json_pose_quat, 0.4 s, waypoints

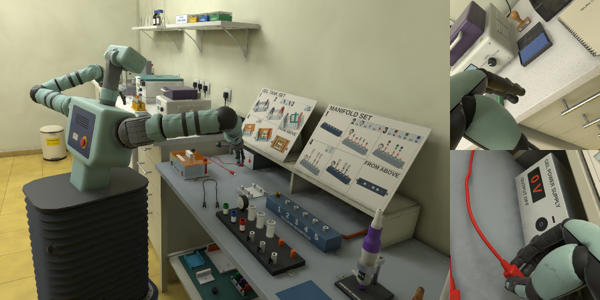R 631 -235 41, 8 -15 -98, 88 48 0, 8, tips 13 29 104, 19 49 105, 4 49 106. L 326 456 246, 0 0 -100, -100 0 0, 81, tips 13 10 103, 18 -89 104, 3 -90 105. Base. Camera -448 -1243 596, 66 68 -32, 73 -68 5
{"right": {"position": [0.631, -0.235, 0.041], "rotation": [0.074, 0.507, 0.858, -0.045], "gripper": 0.008, "thumb": [0.013, 0.029, 0.104], "index": [0.019, 0.049, 0.105], "middle": [0.004, 0.049, 0.106]}, "left": {"position": [0.326, 0.456, 0.246], "rotation": [0.000, -0.707, 0.707, -0.001], "gripper": 0.081, "thumb": [0.013, 0.010, 0.103], "index": [0.018, -0.089, 0.104], "middle": [0.003, -0.090, 0.105]}, "base": [0.000, 0.000, 0.000]}

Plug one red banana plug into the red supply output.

{"right": {"position": [0.632, -0.231, 0.043], "rotation": [0.079, 0.378, 0.922, -0.035], "gripper": 0.000, "thumb": [0.015, 0.044, 0.098], "index": [0.017, 0.038, 0.101], "middle": [0.004, 0.044, 0.103]}, "left": {"rotation": [-0.001, -0.707, 0.707, 0.000]}, "base": [0.000, 0.001, 0.000]}
